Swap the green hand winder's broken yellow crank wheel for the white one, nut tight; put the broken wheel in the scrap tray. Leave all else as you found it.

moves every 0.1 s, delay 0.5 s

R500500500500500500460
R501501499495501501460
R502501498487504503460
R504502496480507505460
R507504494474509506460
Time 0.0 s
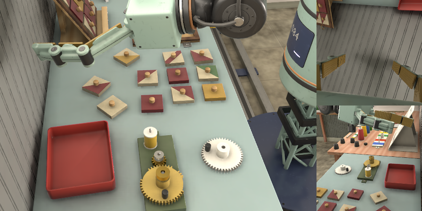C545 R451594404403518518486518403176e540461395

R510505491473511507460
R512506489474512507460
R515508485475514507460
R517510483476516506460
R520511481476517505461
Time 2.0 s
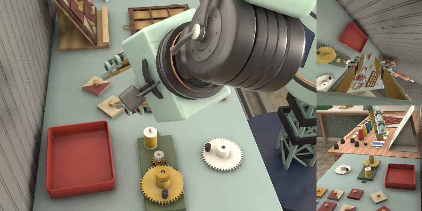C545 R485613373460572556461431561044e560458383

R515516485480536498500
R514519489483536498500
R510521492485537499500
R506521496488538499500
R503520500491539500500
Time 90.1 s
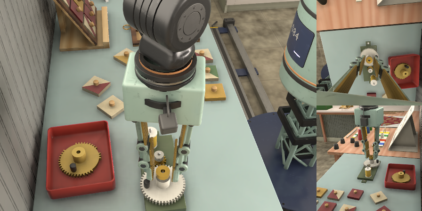C545 R503649358500600500400500500035e541459397

R500500500500461500500
R500500500500460500500
R500500500500460500500
R500500500500461500500
R500500500500461500500
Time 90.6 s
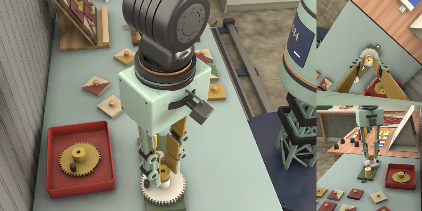C545 R503649358500600500423500436035e541459397

R500500500500466500486
R500500500499480500500
R500500500499492500500
R500500500500498500500
hold
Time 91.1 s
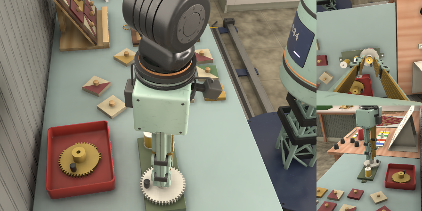C545 R503649358500600500496500400035e541459396

hold
R500500500500501500495
hold
hold
R500500500500517500500
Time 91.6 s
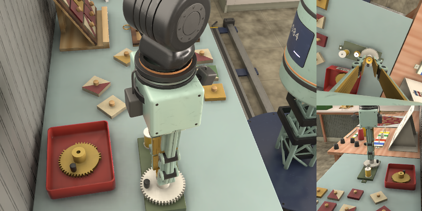C545 R503649358500600500531500405025e541459397

R500500500500534500500
R500500500500540500500
R500500500500540500500
R500500500500540500500
R500500500500540500500
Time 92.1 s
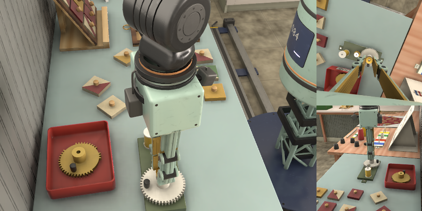C545 R503649358500600500527500404025e541459397

R500500500500540500500
R500500500500540500500
R500500500500539500500
R500500500500540500500
R500500500500540500500
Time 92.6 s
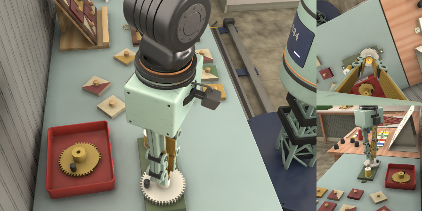C545 R503649358500600500460500409025e541459397

R500500500500540500500
R500500500500540500500
R500500500500540500500
R500500500500540500500
R500500500500540500500
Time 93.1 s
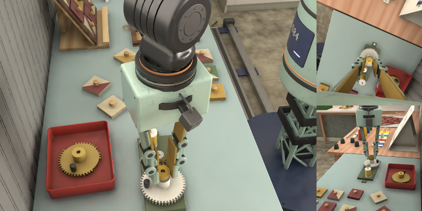C545 R503649358500600500405500470025e541459396

R500500500500540500500
R500500500500540500500
R500500500500540500500
R500500500500539500500
R500500500500539500500
